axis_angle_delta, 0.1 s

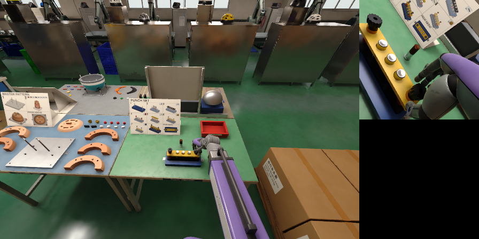R 625 175 114, -2 -1 -100, 83 55 -2, 40, tips 15 20 122, 22 75 123, 4 75 123, -12 75 119, -28 77 107. Base. Camera 39 186 894, 74 13 -66, 17 -98 0

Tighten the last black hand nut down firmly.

position: 0.1 -0.1 0.1; rotation: 0.02 -0.02 1.00 30.8; gripper: 4.0; thumb: 0.0 0.0 0.0; index: 0.0 0.1 0.0; middle: 0.0 0.0 0.0; ring: 0.0 -0.1 0.0; little: 0.0 0.0 0.0
base: 0.0 0.0 0.0
